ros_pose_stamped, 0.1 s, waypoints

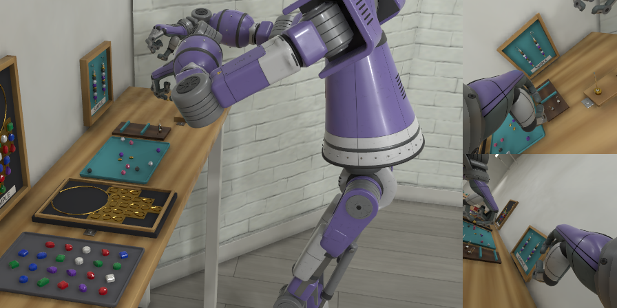R 614 -134 155, 26 61 -74, 30 68 67, 8, tips 17 31 106, 18 64 108, 6 43 74, -10 40 66. L 464 70 104, 1 0 -100, -99 -12 -1, 1, tips 18 -35 106, 19 -56 108, 7 -45 65, -11 -42 57. Base. Camera -265 1495 729, 32 -84 -44, -93 -37 4
right_pose: {position: {x: 0.6139, y: -0.1341, z: 0.1552}, orientation: {x: 0.189, y: 0.915, z: 0.351, w: 0.070}}
right_gripper: {position: 0.0078}
right_thumb: {thumb_x: 0.0174, thumb_y: 0.0308, thumb_z: 0.1062}
right_index: {index_x: 0.0178, index_y: 0.0639, index_z: 0.1080}
right_middle: {middle_x: 0.0062, middle_y: 0.0432, middle_z: 0.0743}
right_ring: {ring_x: -0.0100, ring_y: 0.0403, ring_z: 0.0660}
left_pose: {position: {x: 0.4642, y: 0.0697, z: 0.1042}, orientation: {x: -0.749, y: 0.663, z: -0.001, w: 0.003}}
left_gripper: {position: 0.0006}
left_thumb: {thumb_x: 0.0175, thumb_y: -0.0347, thumb_z: 0.1062}
left_index: {index_x: 0.0189, index_y: -0.0557, index_z: 0.1079}
left_middle: {middle_x: 0.0068, middle_y: -0.0447, middle_z: 0.0646}
left_ring: {ring_x: -0.0107, ring_y: -0.0422, ring_z: 0.0574}
base: {forward: 0.0000, left: 0.0000, turn_left: 0.000}

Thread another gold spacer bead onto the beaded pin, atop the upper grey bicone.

right_pose: {position: {x: 0.6142, y: -0.1336, z: 0.1559}, orientation: {x: 0.189, y: 0.914, z: 0.351, w: 0.069}}
right_gripper: {position: 0.0080}
right_thumb: {thumb_x: 0.0174, thumb_y: 0.0300, thumb_z: 0.1059}
right_index: {index_x: 0.0177, index_y: 0.0638, index_z: 0.1080}
right_middle: {middle_x: 0.0061, middle_y: 0.0433, middle_z: 0.0745}
right_ring: {ring_x: -0.0099, ring_y: 0.0401, ring_z: 0.0666}
left_pose: {position: {x: 0.4716, y: -0.0027, z: 0.1242}, orientation: {x: -0.752, y: 0.660, z: -0.002, w: 0.003}}
left_gripper: {position: 0.0000}
left_thumb: {thumb_x: 0.0175, thumb_y: -0.0378, thumb_z: 0.1049}
left_index: {index_x: 0.0187, index_y: -0.0527, index_z: 0.1061}
left_middle: {middle_x: 0.0068, middle_y: -0.0448, middle_z: 0.0646}
left_ring: {ring_x: -0.0097, ring_y: -0.0409, ring_z: 0.0584}
base: {forward: 0.0000, left: -0.0004, turn_left: 0.000}
